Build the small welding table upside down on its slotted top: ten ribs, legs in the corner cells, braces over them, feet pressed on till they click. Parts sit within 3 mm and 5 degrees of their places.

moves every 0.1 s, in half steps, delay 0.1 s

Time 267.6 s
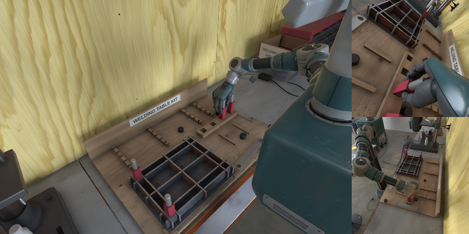C538 R551662471499600501420500440021t515528625i524563625m506564625r490540565l479540559e618584432

Rt502526490i498485495m499486494r500500497
Rt502525491r500500497l501501498
Rm499487495r500500497l500500498
Rt503526491m499487495l500500498
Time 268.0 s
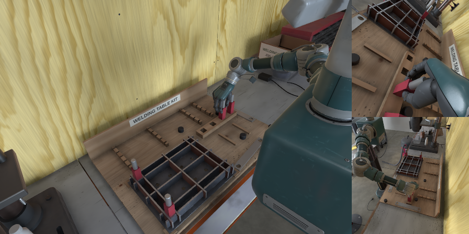C538 R551662471499600501420500440019t515529624i524563625m506563625r490540561l479540555e618584432

R499496496r500501497l500500498
hold
Rl500501498
R501496497
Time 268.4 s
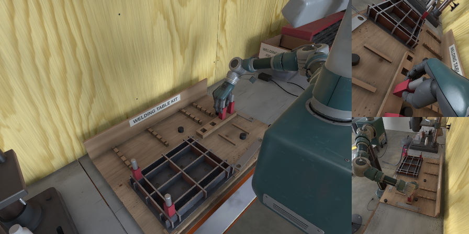C538 R551662471499600501420500440019t515529624i524563625m506563625r490541558l479540553e619584431

Rr500501499
R501484497
R501462497
R499442496r499501499l500501499
R500430493
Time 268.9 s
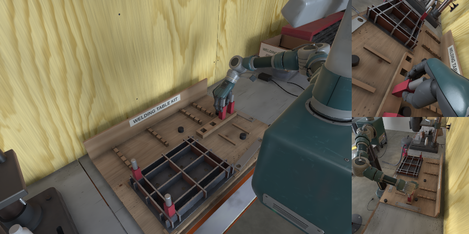C538 R551658471499600501420500440019t515529624i524563625m506563625r490541557l478541552e620583431

R496436469
R489454433500498500500
R485476405
R484488393500498500500
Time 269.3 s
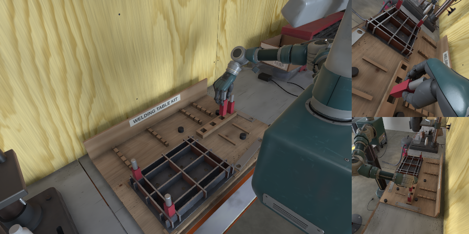C538 R550646465499600501420500440019t515529624i524563625m506563625r490542556l478542551e626579429

R483494391
R484494393498498501500
R484494393497496499500e524490486
R484494393e517492489
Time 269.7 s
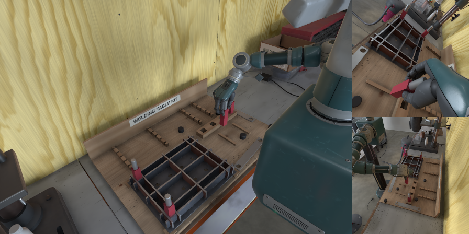C538 R546645442499600501421500439019t515529624i524563625m506563625r490542556l478542551e634577424

R482494394500498500500e515496490
R484496393500498500500e510498493
R484494393
R483494391500498500500
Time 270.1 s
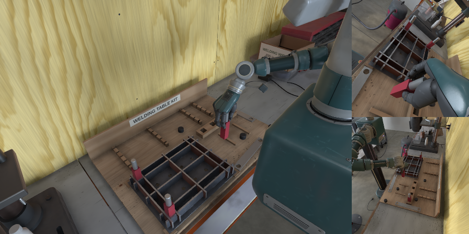C538 R543644417500600501422500437019t515529624i524563625m506563625r490542556l478542551e637576423

R484496393500496500500
R484496396
R487504412498498501500
R491516439
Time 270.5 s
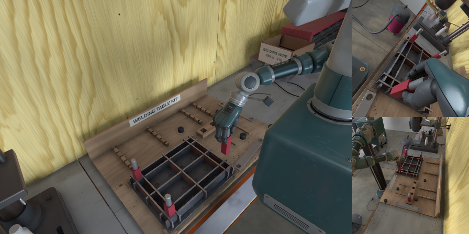C538 R540643397500600501423500436019t515529624i524563625m506563625r490542556l478542551e635577424

R497518466
R500508486
R498500494
hold
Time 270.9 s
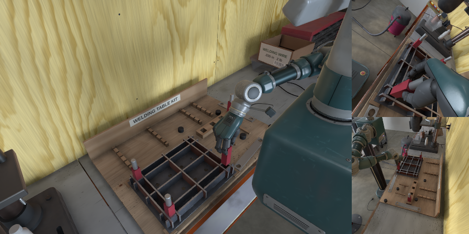C538 R539646389499600500424499435019t515529624i524563625m506563625r490542556l478542551e632579426

hold
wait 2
R501500497
hold
R499500498t504526490i497486495r500501500
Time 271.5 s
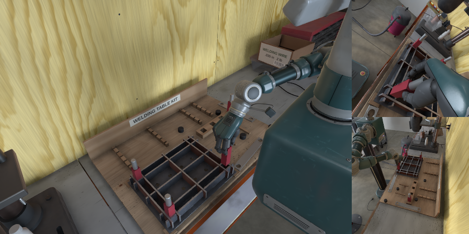C538 R539647389499600500424499435019t515529624i524563625m506563625r490542556l478542551e632579426

hold
hold
R501512497503502501500
R501524497503504501500
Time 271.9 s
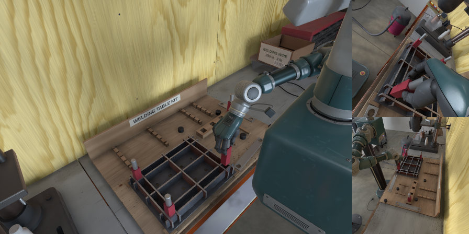C538 R538647389499600500424499435019t516529624i523563625m506563625r490543556l478542551e632579426

R499524496
R498518497
R498522497
R501528497e494504502
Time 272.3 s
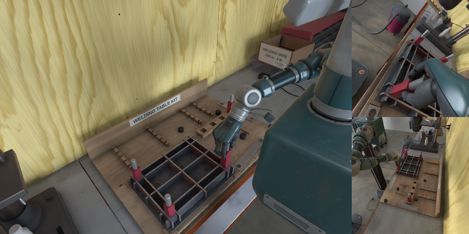C538 R538652389499600501423500437019t516529624i523563625m506563625r490543556l478542551e631581426

R501532497e495502503
R498530497
R499526496
R501520497
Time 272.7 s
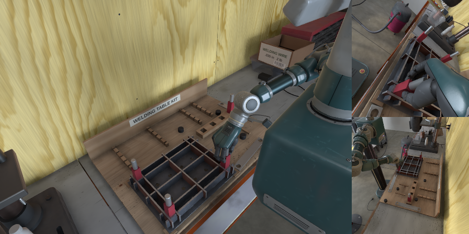C538 R538659389499600501423500437019t516529624i523563625m506563625r490543556l478542551e629583427

R501510497
Rt502527491
hold
R499506498
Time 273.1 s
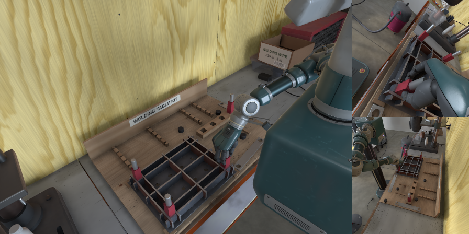C538 R538660389499600501423500437019t516528624i523562625m506562625r490543556l478542551e629583427

Rt501520494i499489497m500491497
Rt500507498i500496499m500497499
R499504498t500499500i500501500m500501500
Ri499502500m500502500
Rt500499500i499502500m500502500
Rt500499500i500502500m500502500
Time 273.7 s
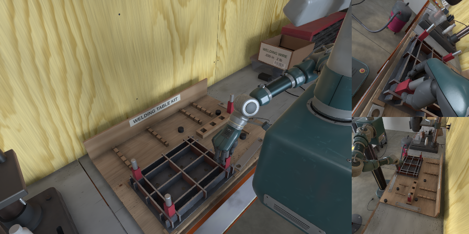C538 R538661389499600501423500437024t516526624i523565625m506564625r490543556l478542551e628583427

Rt500495500i500506500m500506500r500499501l500499501
Ri500506500m500507500r500499502
Rt499497500i500505500r500498506l501498505
Rr500499504l501499503
